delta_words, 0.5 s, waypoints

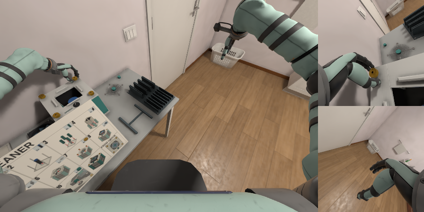R 322 295 518, 0 100 -3, 54 3 84, 69, tips 12 -2 104, 18 80 105, 3 80 105. L -489 431 493, 0 100 -1, -18 -1 -98, 34, tips 13 -16 105, 17 -62 106, 3 -63 105. Base. Head 0 52. Camera 621, 0 82 57, 100 0 0

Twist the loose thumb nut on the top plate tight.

R down 1 away 1 tipaway 0 open 1t500500500i500501500m500501500 L right 1 away 1 tipaway 1 ccw 57 open 1t500500500i500500500m500500500 B500500500 E500499
